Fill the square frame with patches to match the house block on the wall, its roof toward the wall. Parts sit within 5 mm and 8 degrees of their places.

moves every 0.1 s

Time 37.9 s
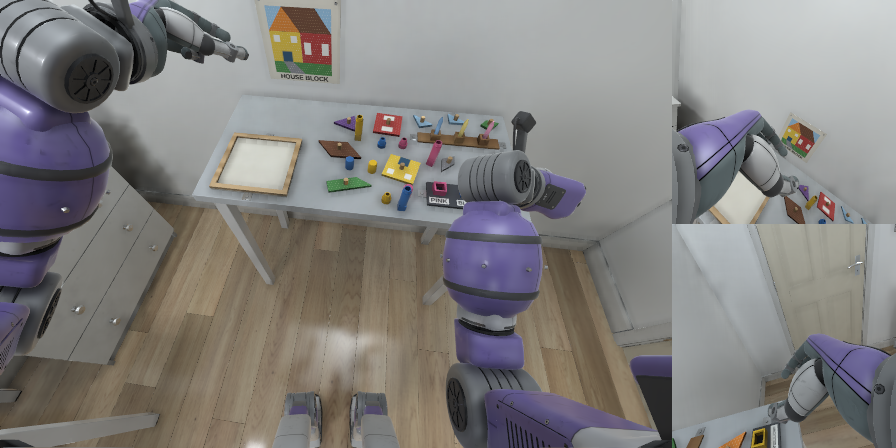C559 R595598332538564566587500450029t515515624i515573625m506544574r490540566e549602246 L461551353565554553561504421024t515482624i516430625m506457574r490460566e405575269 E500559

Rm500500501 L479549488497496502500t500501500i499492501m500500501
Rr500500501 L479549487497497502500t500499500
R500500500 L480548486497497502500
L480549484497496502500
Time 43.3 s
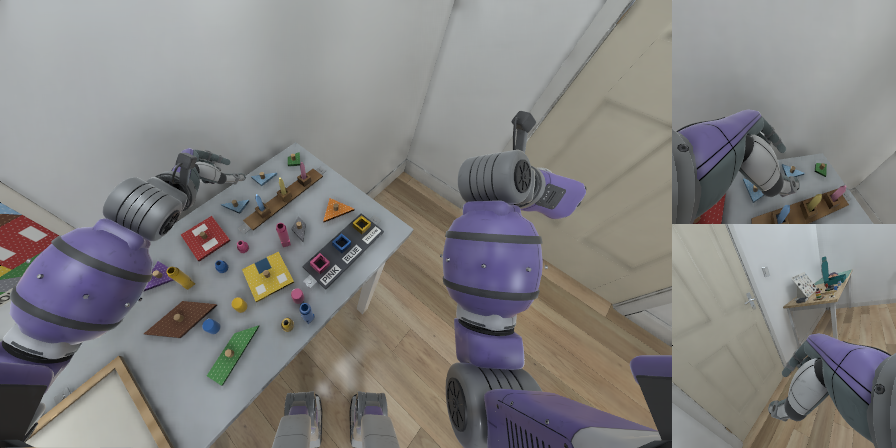C559 R595598332538564566587500450026t515518624i515575626m506544575r490540566e549602246 L446608351555567550567500426026t515482625i515425625m506456574r490460566e405587238 E500559

L518522544499502501500
L518526544499503501500
L518527542499502501500
L518529543499502502500
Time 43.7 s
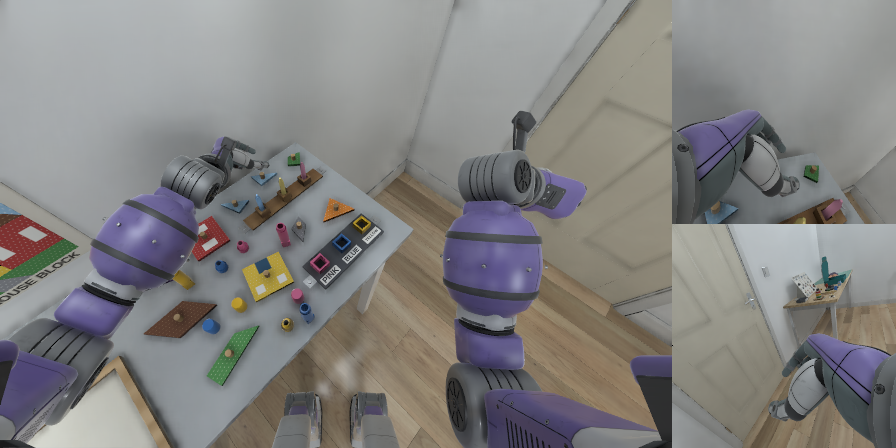C559 R595598332538564566587500450026t515518624i515575626m506544575r490540566e549602246 L453617367556568547565499424026t515482625i515425625m506456574r490460566e415590255 E500559

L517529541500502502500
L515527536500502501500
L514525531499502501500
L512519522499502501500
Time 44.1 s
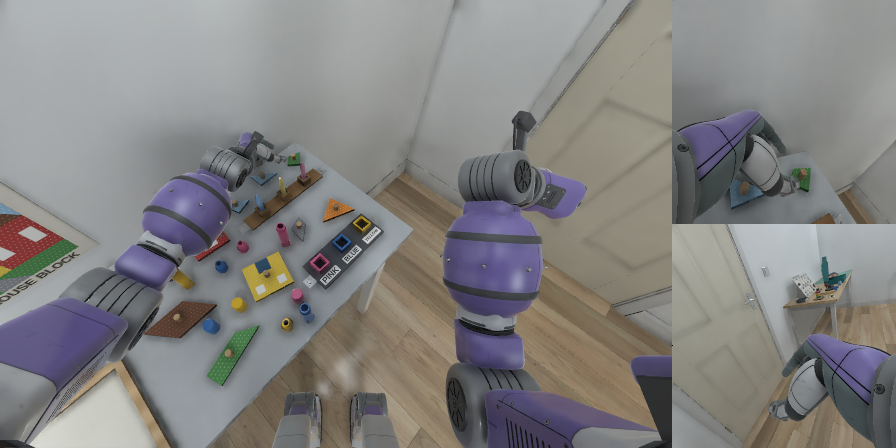C559 R595598332538564566587500450026t515518624i515575626m506544575r490540566e549602246 L461630385556570544561500421026t515482625i515425625m506456574r490460566e428588271 E500559

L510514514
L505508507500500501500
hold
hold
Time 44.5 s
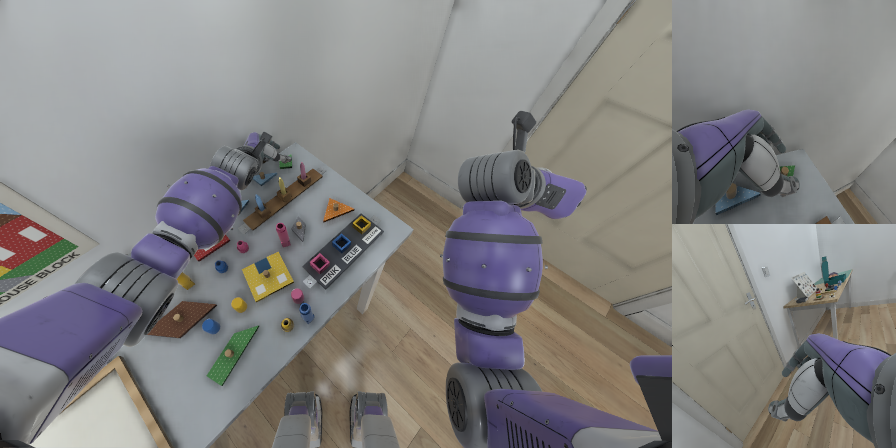C559 R595598332538564566587500450026t515518624i515575626m506544575r490540566e549602246 L462633387556571543561500421026t515482625i515425625m506456574r490460566e432586275 E500559

hold
hold
L499496498499498500500
L497493496498494501500
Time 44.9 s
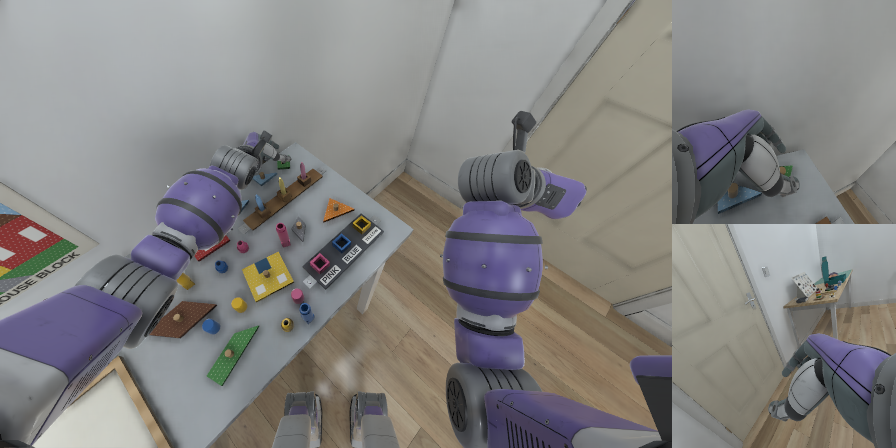C559 R595598332538564566587500450026t515518624i515575626m506544575r490540566e549602246 L462632387555571544563500422026t515482625i515425625m506456574r490460566e432587275 E500559

L493493493497489503500e505507491
L490497489497485504500
L491502491497485503500
L495507495497488502500
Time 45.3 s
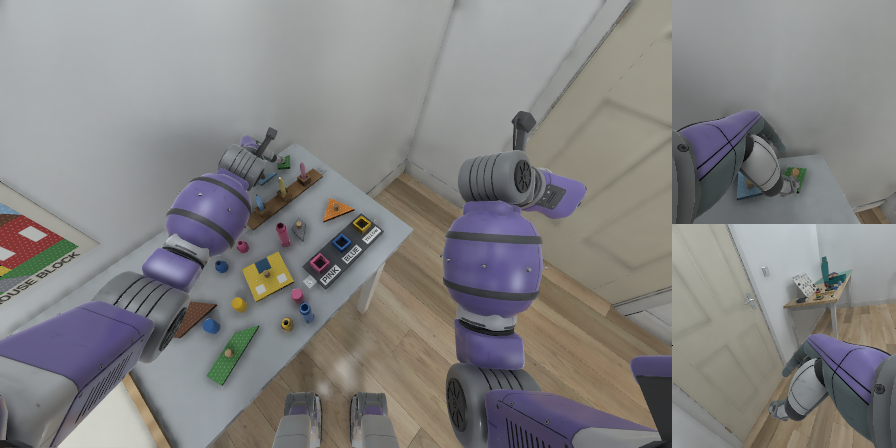C559 R595598332538564566587500450026t515518624i515575626m506544575r490540566e549602246 L458631384542576550577499436026t515482625i515425625m506456574r490460566e436590271 E500559

L499506498498494502500
L500503500499498501500
hold
hold
hold
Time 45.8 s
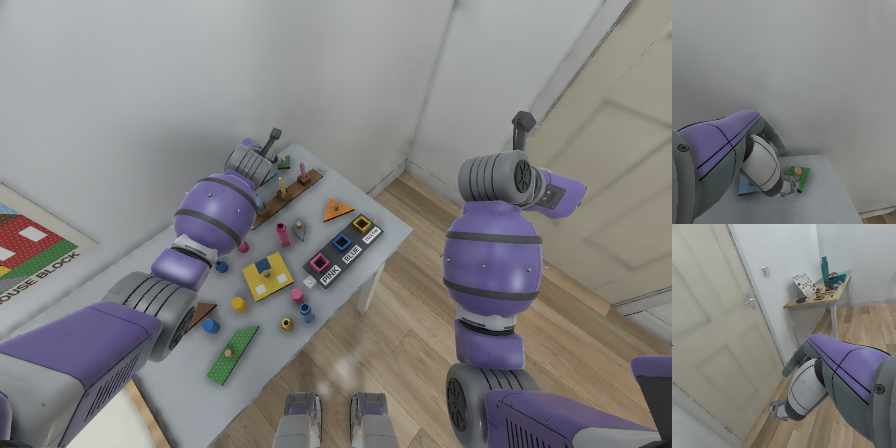C559 R595598332538564566587500450026t515518624i515575626m506544575r490540566e549602246 L458632383539577551579500439026t515482625i515425625m506456574r490460566e439591271 E500559

L502505503t500494500i500505500
L505510506
L507512508t500495500i500505500
L507512508501501500500t500496500i500505500
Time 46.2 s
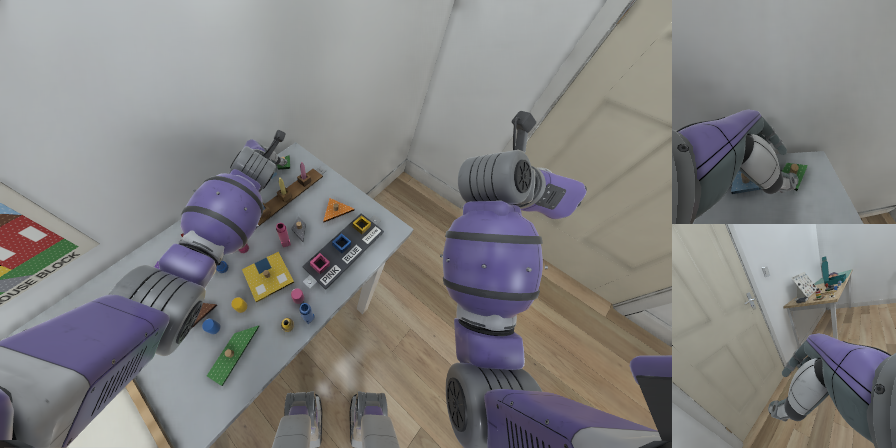C559 R595598332538564566587500450026t515518624i515575626m506544575r490540566e549602246 L459636386539577551579499439018t516476625i515429625m506456574r490460566e441590273 E500559

L505511506t500496500i500505500
L504507505t500496500i500505500
L502504504t500495500i500505500
L501503502t499495500i500505500
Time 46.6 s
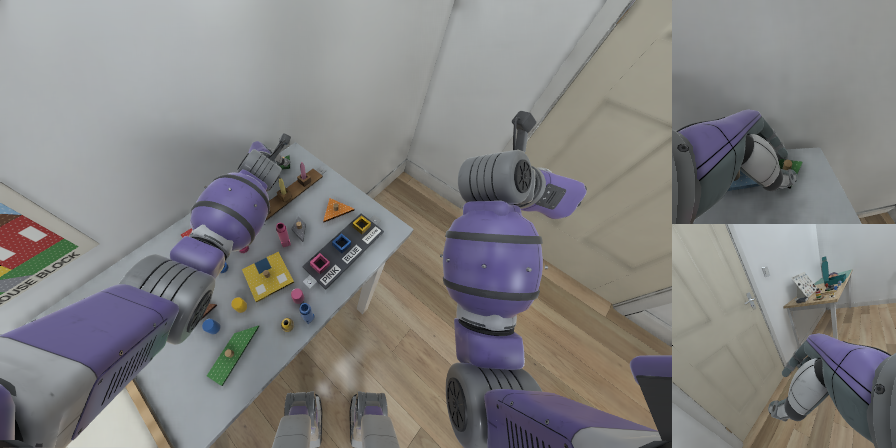C559 R595598332538564566587500450026t515518624i515575626m506544575r490540566e549602246 L461639388540576551579500439010t516471625i515435626m506456574r490460566e444588276 E500559

Lt499495500i500505500
Lt499495500i500505500
Lt500495500i500506500
Lt500495500i501506500
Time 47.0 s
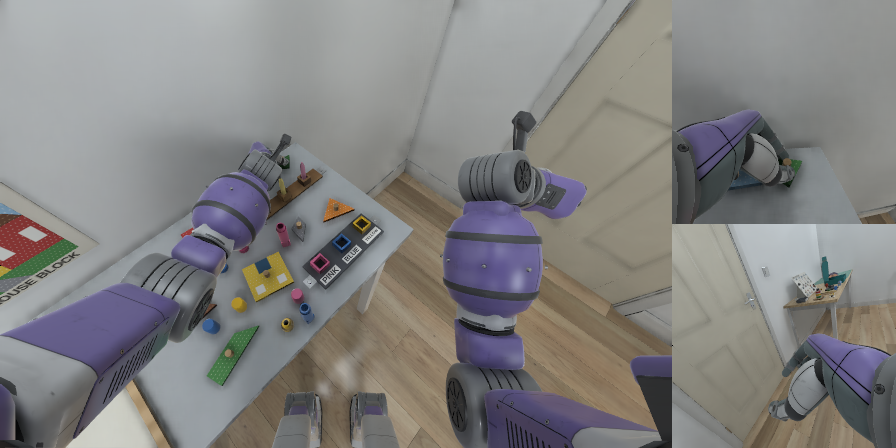C559 R595598332538564566587500450026t515518624i515575626m506544575r490540566e549602246 L461640388540576551579500439003t515466625i516440626m506456574r490460566e445588276 E500559

Lt501496499i501504499m500500499r500500499
Lt501495498i501505498m500500497r500500497
hold
Li500504498m500500497r500500497e508501498
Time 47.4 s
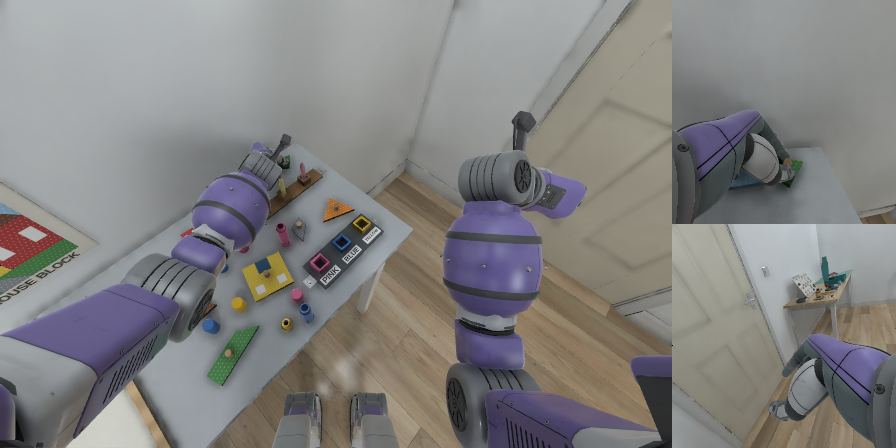C559 R595598332538564566587500450026t515518624i515575626m506544575r490540566e549602246 L461640388540576551579500439002t515466625i516442626m506456572r490460564e445588276 E500559

Lm500500497r500499497e517503496
Le521504496
Le521504496
Le522502497
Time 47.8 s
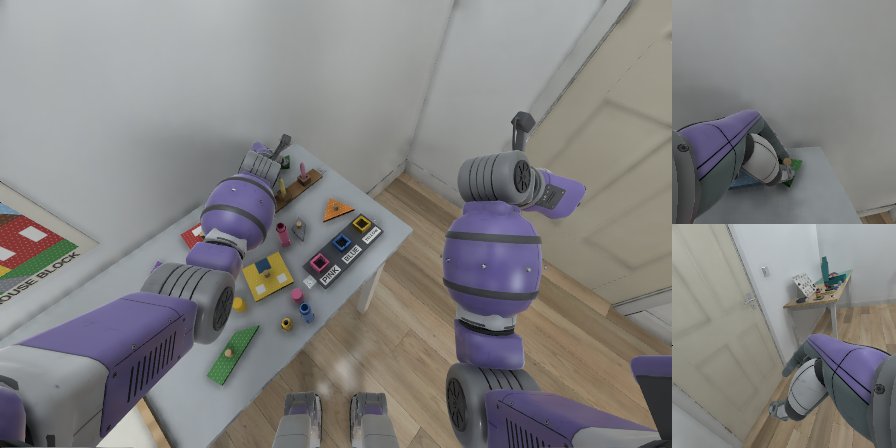C559 R595598332538564566587500450026t515518624i515575626m506544575r490540566e549602246 L461640388540576551579500438002t515465624i516441625m507456569r490459561e453590275 E500559

Le522500499
Le522498500
Le522497501
Le521495502
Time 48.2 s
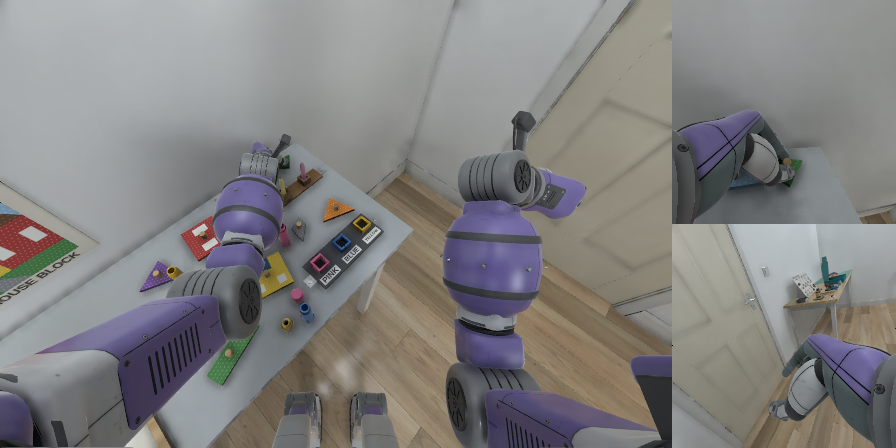C559 R595598332538564566587500450026t515518624i515575626m506544575r490540566e549602246 L461640388540576551579500438002t515465624i516441625m507456569r490459561e462589275 E500559

L500498500e518496501
L500492500e508499499
L499486499e497504495
L498476496e491508491
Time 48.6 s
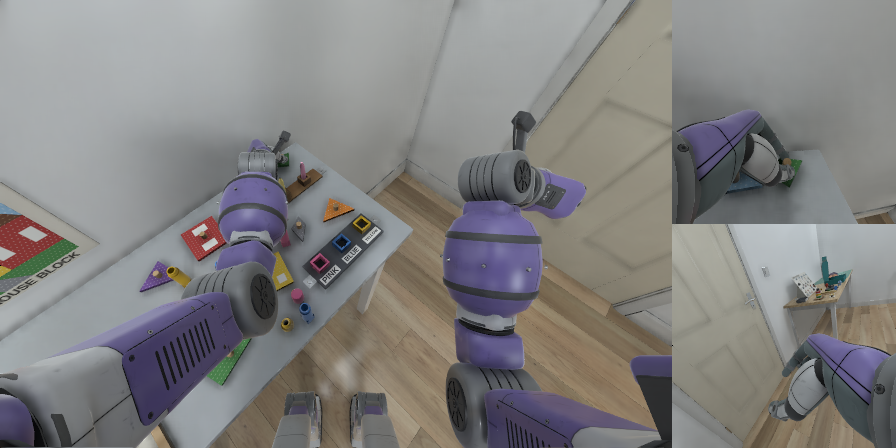C559 R595598332538564566587500450026t515518624i515575626m506544575r490540566e549602246 L461637388540576551579500439002t515465624i516441625m507456569r490459561e466589274 E500559

L496470490e486513485
L493466479500500500500e478517477
L489467469e468518471
L487470461500502500500e458517467
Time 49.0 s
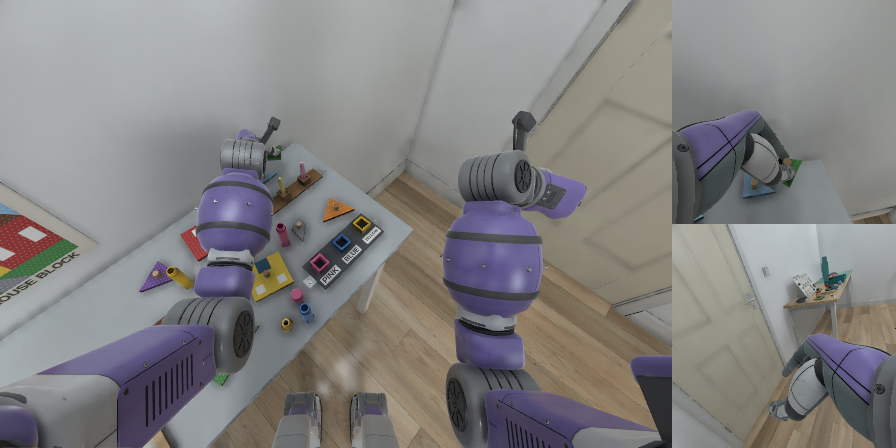C559 R595598332538564567587500450026t515518624i515575626m506544575r490540566e549602246 L458622379539576551579500439002t515465624i516441625m507456569r490459561e456596264 E500559

L485477456500504500500e453514464
L484483453500506499500e458510461
L483487452500508499500e464506459
L482491451499509500500e466503457
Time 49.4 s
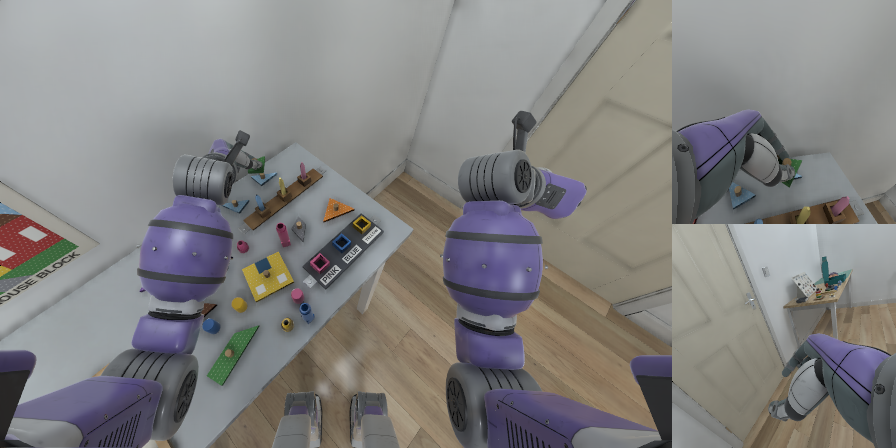C559 R595598332538564567587500450026t515518624i515575626m506544575r490540566e549602246 L451614359543576548574500433002t515465624i516441625m507456569r490459561e439600247 E500559

L481493450499509500500e465499454
L480496449500509500500e464494451
L480498449500509500500e465488448
L481500451500508499500e467483448
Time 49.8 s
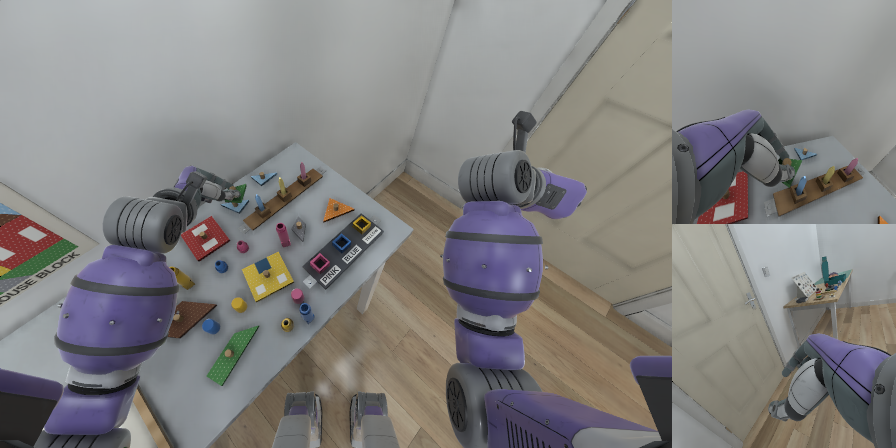C559 R595598332538564566587500450026t515518624i515575626m506544575r490540566e549602246 L444612337549577542565500424002t515465624i516441625m507456569r490459561e425598226 E500559

L481501451500508499500
L481504449500508500500
L481504450500507500500
L481505450500507500500
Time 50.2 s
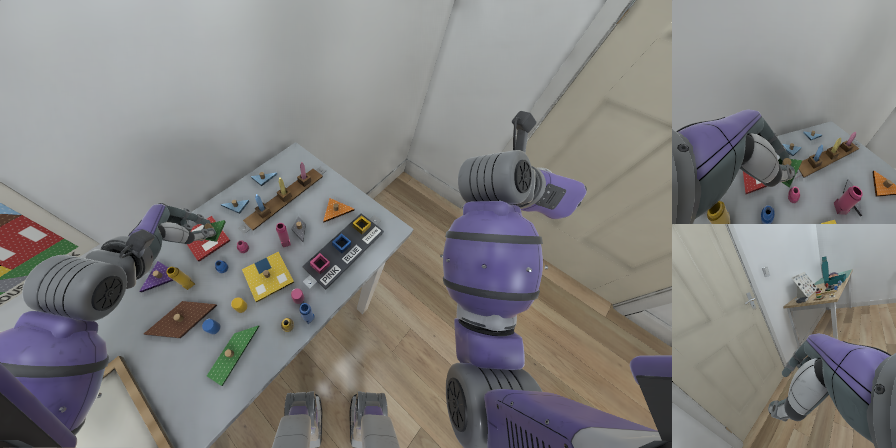C559 R595598332538564566587500450026t515518624i515575626m506544575r490540566e549602246 L437613317553576537557500418002t515465624i516441625m507456569r490459561e412586202 E500559

L482506452500507500500
L482508451500507500500
L482508451500507500500
L482509450499507500500
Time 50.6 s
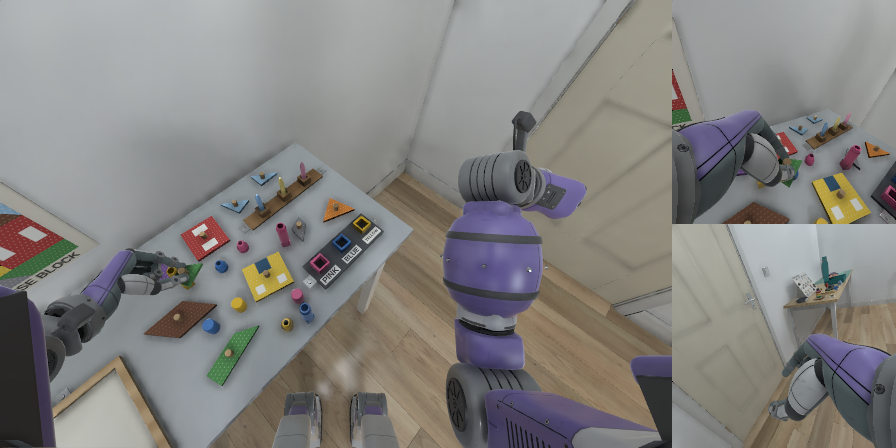C559 R595598332538564567587500450026t515518624i515575626m506544575r490540566e549602246 L428616293557576530547501412002t515465624i516441625m507456569r490459561e403563184 E500559

L484509455499506500500
L489507470500504500500
L494504483500503499500
L497503488499503499500e491483504
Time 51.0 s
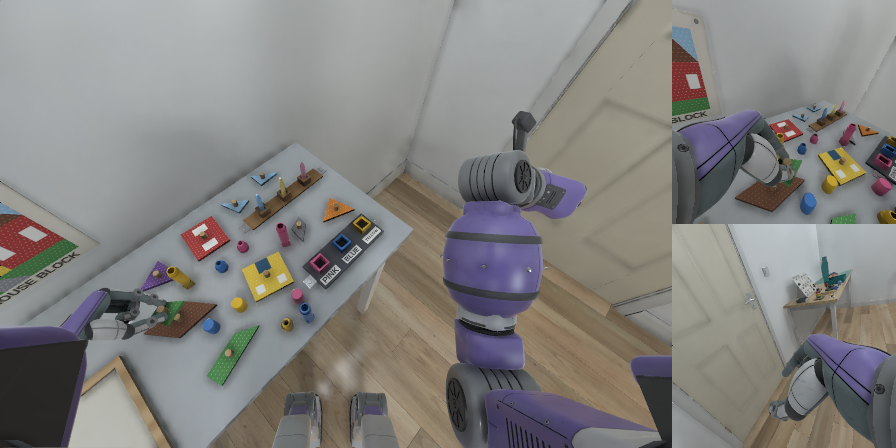C559 R595598332538564566587500450026t515518624i515575626m506544575r490540566e549602246 L423618279559576526540500409002t515465624i516441625m507456569r490459561e392542183 E500559

L496503488499502500500e501493497
L495503488e510501489
L496503489500501500500e516507484
L497502490500502500500e520511482
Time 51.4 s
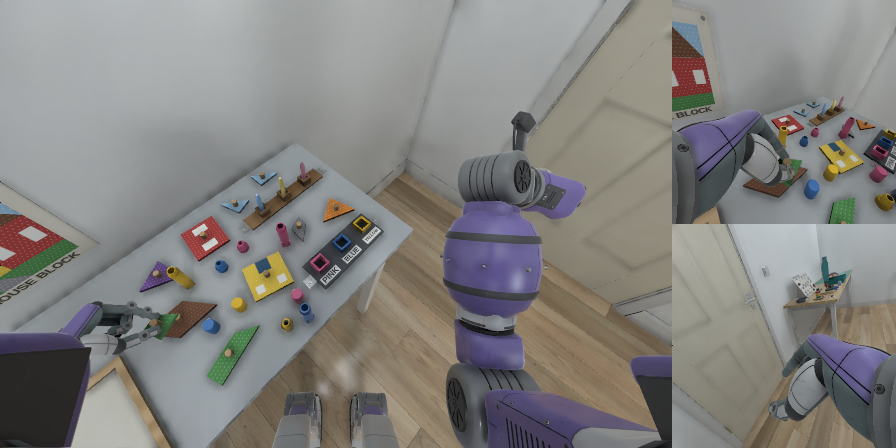C559 R595598332538564566587500450026t515518624i515575626m506544575r490540566e549602246 L421620274560577524539499408002t515465624i516441625m507456569r490459561e396541179 E500559

L497502489500502500500e521511483
L494503483500503500500e528514480
L488506468500505500500e547522472
L484509456500507500500e556526473
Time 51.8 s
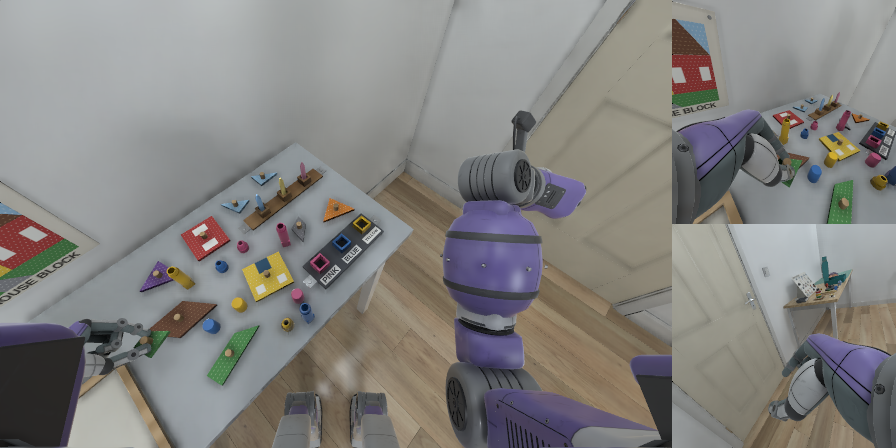C559 R595598333538564567587500450026t515518624i515575626m506544575r490540566e549602246 L418622265561577521534499406002t515465624i516441625m507456569r490459561e410548169 E500559

L484511451500508500500e552525482
L483511451500508500500e542523491
L483511451500508500500e525513496
L482512450500509500500
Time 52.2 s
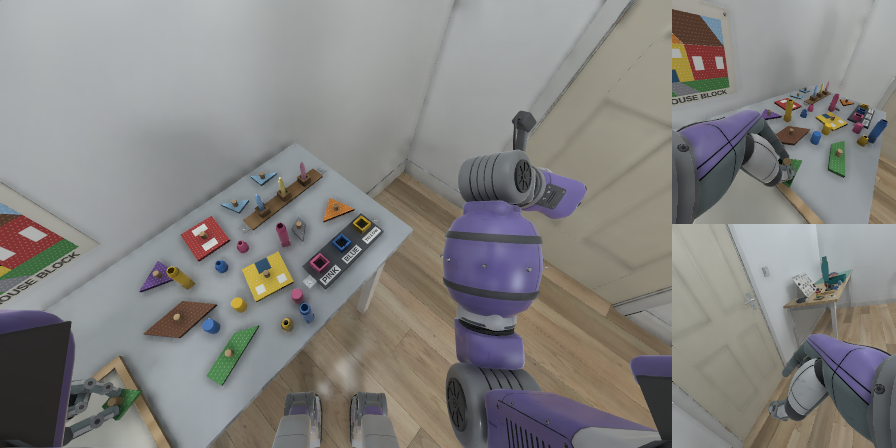C559 R595598332538564567587500450026t515518624i515575626m506544575r490540566e549602246 L412625246562576516525500403002t515465624i516441625m507456569r490459561e428557164 E500559

L482512451499510500500
L482511452499510500500
L481510451499510500500t499496499m500500499
L482510453499510500500
